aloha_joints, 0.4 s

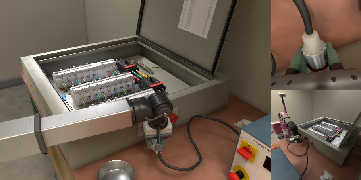R joints 14 93 214 246 8 -92 -81, 921 -210 43, 6 13 -99, -93 38 0, 42. Camera 474 -790 694, 45 73 -51, 85 -52 0
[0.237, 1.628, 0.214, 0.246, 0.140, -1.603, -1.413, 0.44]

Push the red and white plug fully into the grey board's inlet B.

[0.222, 1.628, 0.224, 0.256, 0.137, -1.646, -1.691, 0.34]
